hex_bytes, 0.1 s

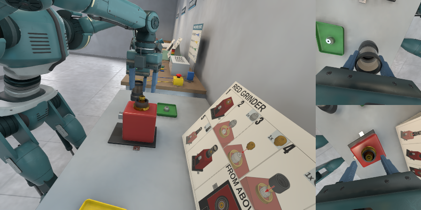R -33 196 551, 1 100 0, 95 -1 -31, 70. L -74 290 784, 0 100 0, -100 0 8, 57. Base. Camera 408, 5 43 90, 99 -11 0

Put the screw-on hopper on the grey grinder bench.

7FE7F88018027F980E5D57FA7FF8D780080080092A800800800
